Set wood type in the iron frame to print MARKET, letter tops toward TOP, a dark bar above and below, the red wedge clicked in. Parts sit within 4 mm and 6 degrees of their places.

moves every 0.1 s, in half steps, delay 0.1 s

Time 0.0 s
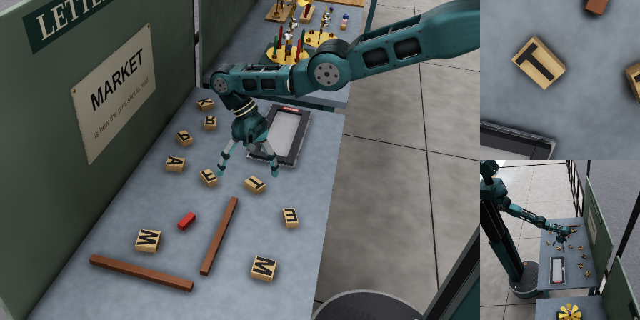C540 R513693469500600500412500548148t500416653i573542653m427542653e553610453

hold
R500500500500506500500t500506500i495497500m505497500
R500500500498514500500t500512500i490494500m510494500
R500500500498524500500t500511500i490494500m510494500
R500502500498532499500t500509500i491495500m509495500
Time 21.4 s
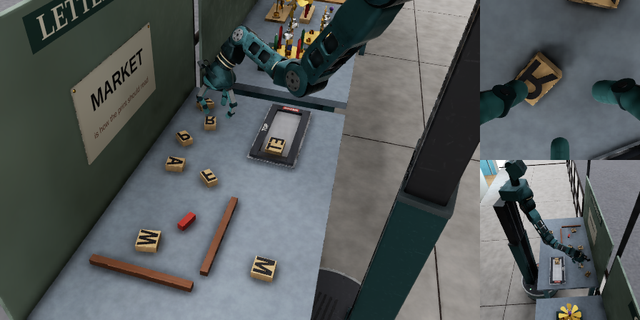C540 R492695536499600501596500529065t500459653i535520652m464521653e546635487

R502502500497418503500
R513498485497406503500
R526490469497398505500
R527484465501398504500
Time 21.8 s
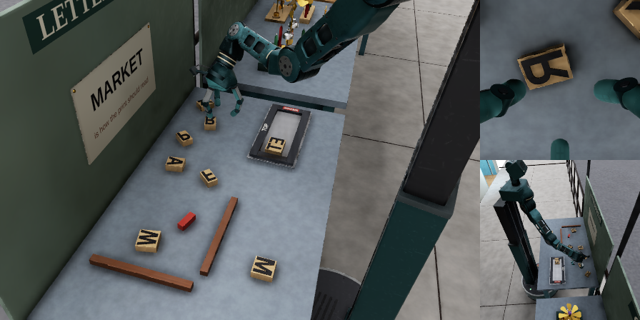C540 R494695534497600498559503581068t500457653i537521652m463521652e542629494

R510488498521408510500
R488492538541416519500
R491496558553416516500
R505498558553414508500
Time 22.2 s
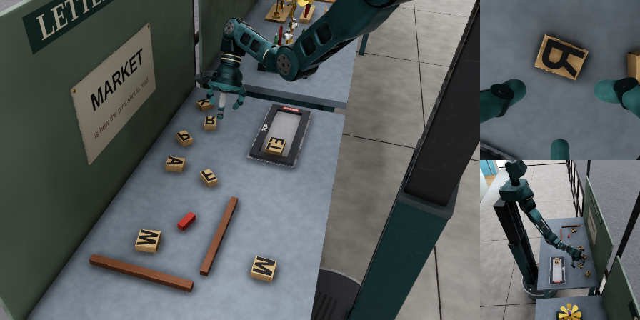C540 R494693539484597517500483598068t500457653i537521652m463521652e541630493

R520502549548412495500
R528502541541408484500
R533502525531406472500
R534500515520408464500
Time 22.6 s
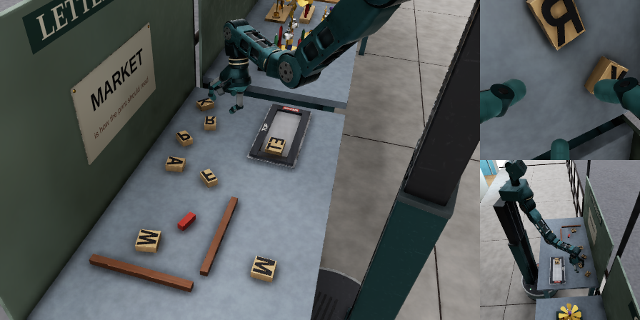C540 R499693548475592531440460570068t500457653i537521652m463521652e542632489

R537502500512408456500
R540502487503410452500
R545502471492414448500
R545502457483416444500
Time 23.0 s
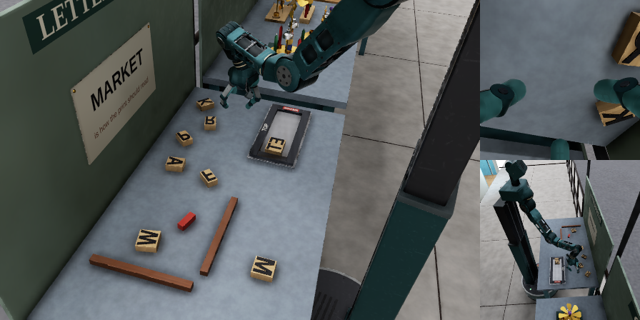C540 R508694545489597521402485516068t500457653i537521652m463521652e540633486

R545506444477418446500
R536508444474418451500
R500512482484412465500
R457512527496402482500
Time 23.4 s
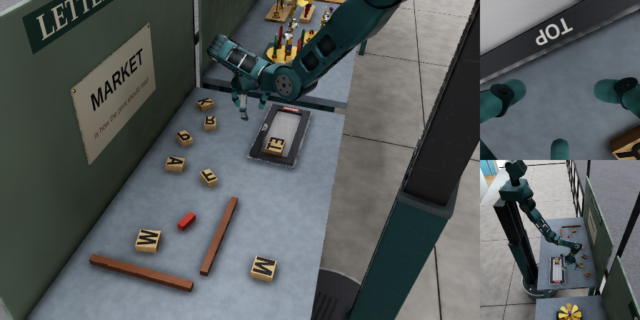C540 R514695536514599508411516457068t500457653i537521652m463521652e539636480

R423510557503398493500
R403506568505398497500
R390504573506398499500
R384502574506398501500
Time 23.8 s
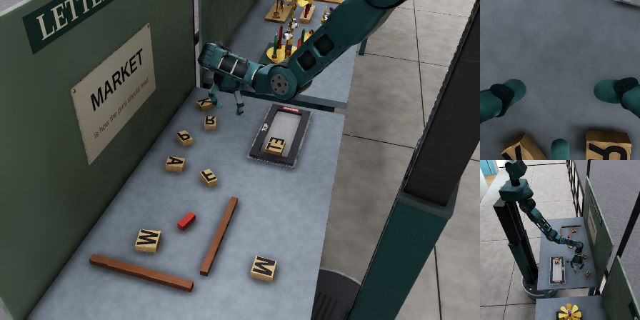C540 R496697549509598518464520409068t500457653i537521652m463521652e534633481

R398500571505398503500
R418500562505402505500
R448500549505412505500
R471498534506428507500
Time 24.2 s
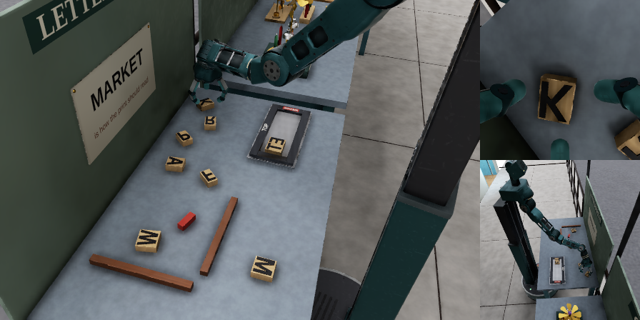C540 R478697562495597522530523407068t500457653i537521652m463521652e533628488

R487498522503450505500
R494498512503468505500
R497498507501484504500
R500502502500494502500
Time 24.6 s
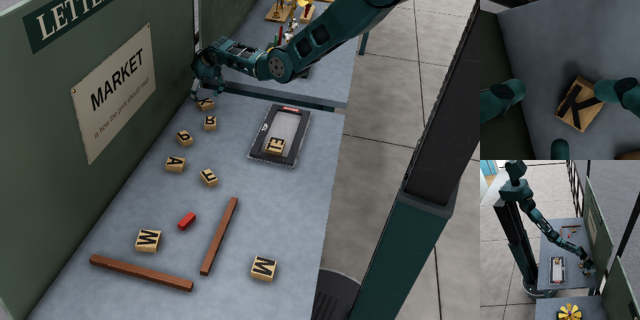C540 R476697565486597522552526419068t500457653i537521652m463521652e536629490

hold
hold
R500516498498500500500
R500534498t500503500i498499500m502499500
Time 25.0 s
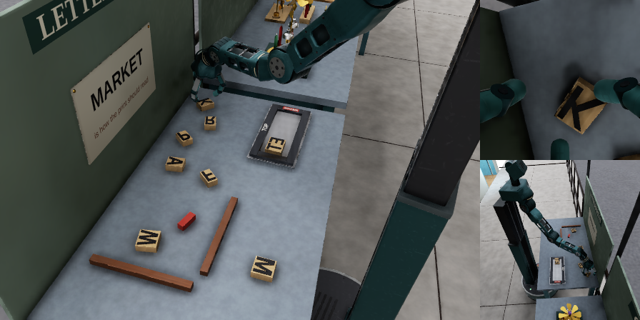C540 R476698565486597522553526419068t500457653i537521652m463521652e536629491

R500538500t500509500i493496500m507496500
R500530500t500512500i490494500m510494500
R500516500t500511500i490494500m510494500
Rt500506500i501501500m499500500
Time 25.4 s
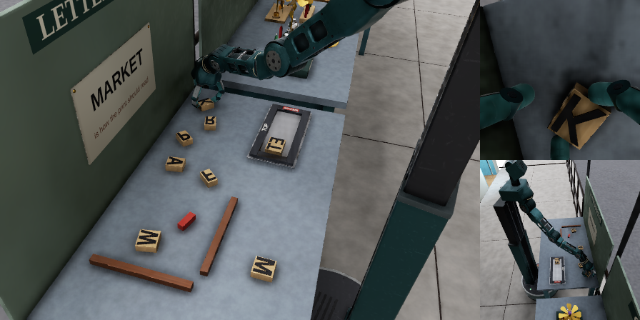C540 R476704565486597521553525419052t500469653i531518653m469518653e534626493

Rt500501499i497498499m504498498
Rt500503498i492495497m509495497
R500502500t500506497i487493496m513492496
hold
